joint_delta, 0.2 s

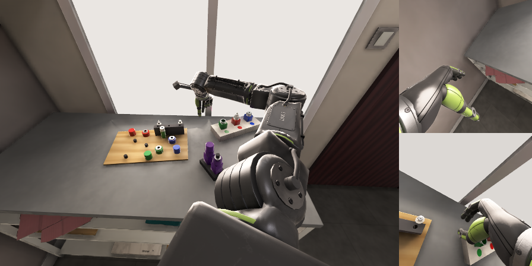R joints 123 97 -126 90 53 -74 73, 366 -677 120, 0 3 -100, 30 -95 -3, 25, tips 15 27 124, 23 66 125, 6 67 125, -10 41 65, -22 40 59. L joints 66 18 -40 93 32 -104 40, 580 111 231, 0 0 -100, -100 0 0, 96, tips 15 12 123, 21 -106 124, 4 -106 125, -13 -107 122, -28 -104 102. Torso joints 378. Base. Head -63 41. Camera 60 -78 574, 35 -67 -66, -89 -46 0

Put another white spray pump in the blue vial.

R461396475479533511594501t500500500i500500500m500500500r500499500l501499501 L500500500500500499500500 E500500
